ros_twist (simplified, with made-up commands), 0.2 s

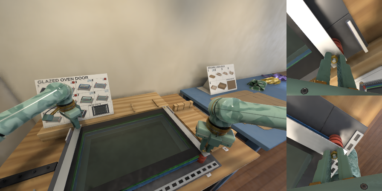R 440 -266 134, 0 0 -100, -44 -90 0, 13. L 565 364 133, 0 1 -100, 48 88 1, 13. Base. Head 0 30. Camera 196 0 535, 87 0 -50, 0 -100 0

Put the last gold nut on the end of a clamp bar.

right_twist: {linear: {x: 0.000, y: 0.000, z: 0.000}, angular: {x: 0.00, y: 0.00, z: 0.00}}
right_gripper: {position: 0.011}
left_twist: {linear: {x: 0.001, y: 0.000, z: -0.002}, angular: {x: 0.01, y: -0.02, z: -1.43}}
left_gripper: {position: 0.011}
cmd_vel: {linear: {x: 0.000, y: 0.000}, angular: {z: 0.00}}
head: {pan: 0.00, tilt: 0.00}
